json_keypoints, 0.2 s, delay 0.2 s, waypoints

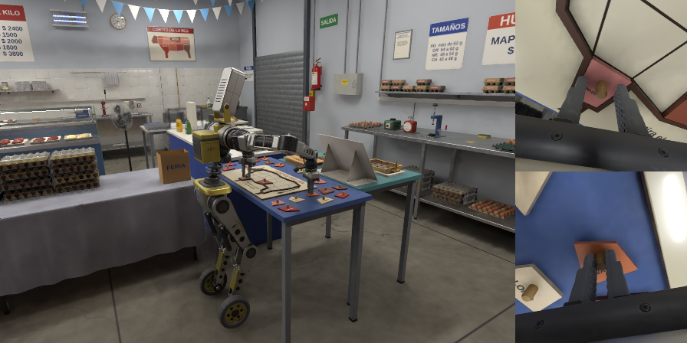R 398 -373 24, 0 0 -100, 18 98 0, 12. L 217 70 36, -13 -6 -99, 44 -90 0, 34. Base. Camera -660 -1717 629, 46 85 -27, 88 -48 -2
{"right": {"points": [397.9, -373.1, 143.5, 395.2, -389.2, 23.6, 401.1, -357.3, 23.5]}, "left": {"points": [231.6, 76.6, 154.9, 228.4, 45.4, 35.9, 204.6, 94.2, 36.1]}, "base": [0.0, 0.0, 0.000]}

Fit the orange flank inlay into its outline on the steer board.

{"right": {"points": [394.0, -359.7, 193.5, 392.4, -369.7, 73.5, 395.9, -349.7, 73.5]}, "left": {"points": [241.1, 94.7, 184.8, 237.7, 62.8, 66.1, 214.5, 111.9, 65.9]}, "base": [0.3, 0.0, 0.000]}
